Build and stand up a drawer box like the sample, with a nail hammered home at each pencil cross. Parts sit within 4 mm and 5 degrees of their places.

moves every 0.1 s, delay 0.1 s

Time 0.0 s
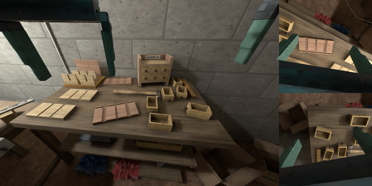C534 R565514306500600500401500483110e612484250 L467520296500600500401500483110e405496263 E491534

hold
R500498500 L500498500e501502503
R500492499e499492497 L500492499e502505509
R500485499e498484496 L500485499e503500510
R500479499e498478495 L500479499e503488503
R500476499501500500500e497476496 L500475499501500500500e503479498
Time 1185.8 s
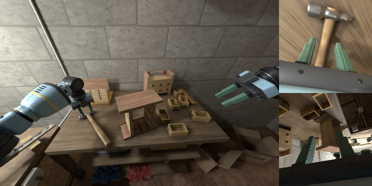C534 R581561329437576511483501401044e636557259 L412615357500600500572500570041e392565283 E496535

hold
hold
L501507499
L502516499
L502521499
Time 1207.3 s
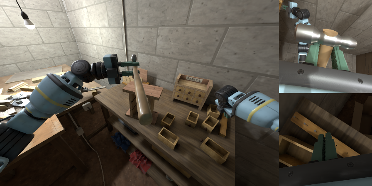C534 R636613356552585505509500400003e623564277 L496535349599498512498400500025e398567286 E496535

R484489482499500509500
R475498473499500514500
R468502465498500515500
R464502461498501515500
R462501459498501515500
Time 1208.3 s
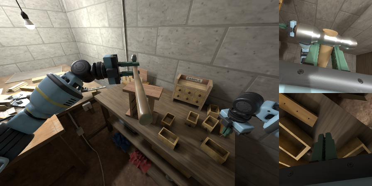C534 R605614322507600501510501400003e638559253 L496535349599498512498400500025e398567286 E496535

R490519490499501508500
R497518497
R502514500
R505510500
R506507500
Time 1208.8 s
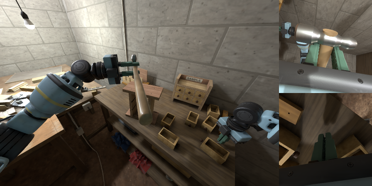C534 R604623319500600500509500400003e639560251 L496535349599498512498400500025e398567286 E496535

R506507500
R505508500
R504507500
R502504500
hold
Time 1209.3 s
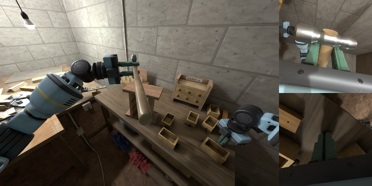C534 R606626320500600500509500400003e639560250 L496535349599498512498400500025e398567286 E496535

hold
R500500500500500500510
hold
hold
hold
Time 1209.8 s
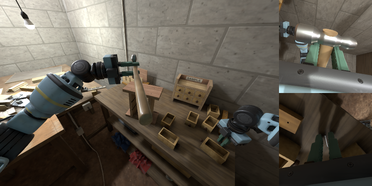C534 R606626320500600500509500400013e639560250 L496535349599498512498400500025e398567286 E496535

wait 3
R496500499
R493500499
R491500499
R492500499
R495500500
R498500500
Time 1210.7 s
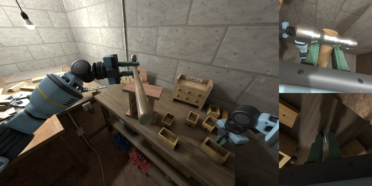C534 R602626319500600500509500400013e638561251 L496535349599498512498400500025e398567286 E496535

hold
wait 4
R500501500
hold
R500502500
R500502500
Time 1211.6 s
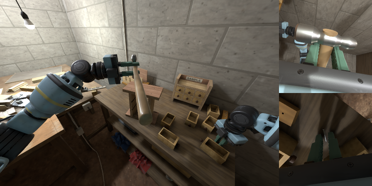C534 R602627319500600500509500400013e638561251 L496535349599498512498400500025e398567286 E496535

R500503499
R500503499
R500502500
R500500500
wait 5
R500500499500500500487
hold
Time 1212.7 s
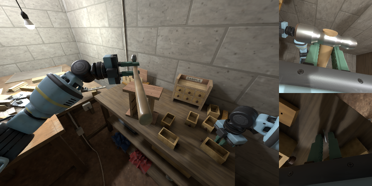C534 R602627319500600500509500400013e638562251 L496535349599498512498400500025e398567286 E496535

R500500500
hold
hold
hold
R500489500
R499477500
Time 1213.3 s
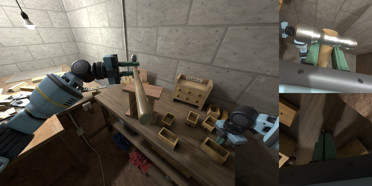C534 R602627319500600500509500400001e638561251 L496535349599498512498400500025e398567286 E496535

R493471502499505503500
R486472505499510506500
R482477507499514507500
R479483507498516508500
R478486508498516509500
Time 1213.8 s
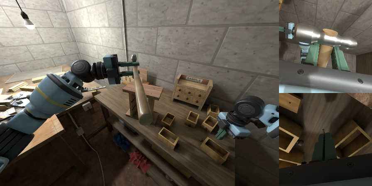C534 R596613321491600499493499400001e637560254 L496535349599498512498400500025e398567286 E496535

R478487508499516510500
R478486508499517510500
R478486508498517509500
R478486509498516509500
R478486509498516509500
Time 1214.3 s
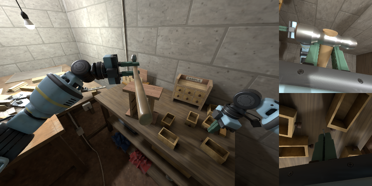C534 R584606326474597501463492407001e635562258 L496535349599498512498400500025e398567286 E496535

R479486508497516509500
R480486507496516510500
R479486507496516510500
R479486507495515510500e497499506
R479485508495515510500
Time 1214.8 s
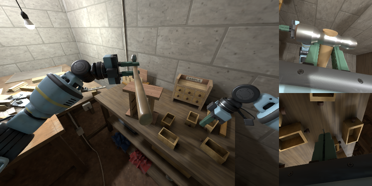C534 R572598330459591505440477423001e633563262 L496535349599498512498400500025e398567286 E496535

R480485508496516509500
R480486507496516509500
R480485507495515510500
R480484507494515510500
R481482506494515509500
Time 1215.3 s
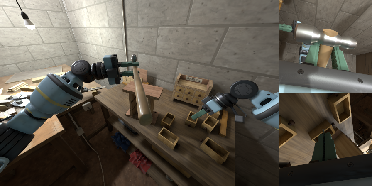C534 R561590334445583511427459446001e631564265 L496536349599498512498400500025e398568286 E496535

R481479503493514509500
R482477501491513509500
R482477500490513509500
R482476500489513509500
R482476500489513509500
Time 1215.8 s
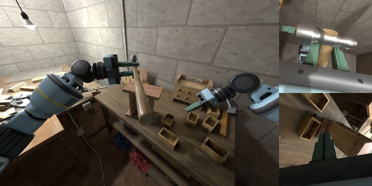C534 R551578335435575514425440474001e629564269 L496535349599498512498400500025e398568286 E496535

R482477501490513509500
R483482503490513510500
R486487504491512510500
R491493503495507507500
hold
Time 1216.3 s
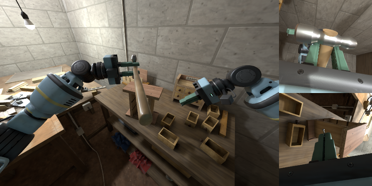C534 R543569336427566516433425503001e627564272 L496536349599498512498400500025e398568286 E496535

R500500500500500500500
hold
R499500501499501501500
R495500504496505505500e500500500
R490500508493509509500e499502501
R488499510491511512500
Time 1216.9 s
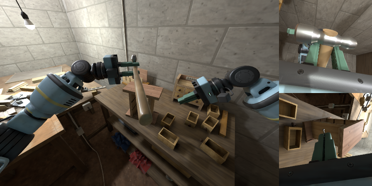C534 R541569338424563518438422510001e627564272 L496535349599498512498400500025e398568286 E496535

R487500510491511513500
R487500510491511512500
R487500510491511512500
R488499509490510512500
R489498507489509512500
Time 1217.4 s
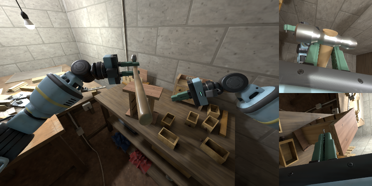C534 R534568343416548524462415535001e625568273 L496535349599498512498400500025e398567286 E496535

R490496506488509512500
R491494505488508512500
R491493504487507512500
R491494504487506512500
R491494504487506512500
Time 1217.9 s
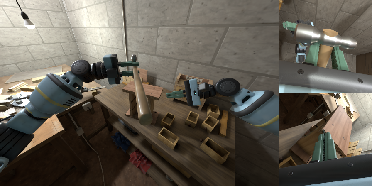C534 R529566346410534527487420559001e623571274 L496535349599498512498400500025e398567286 E496535

R491494504487506511500
R491493504487507511500
R491494504487507512500
R492495504487505512500e498502501
R493495504486504512500
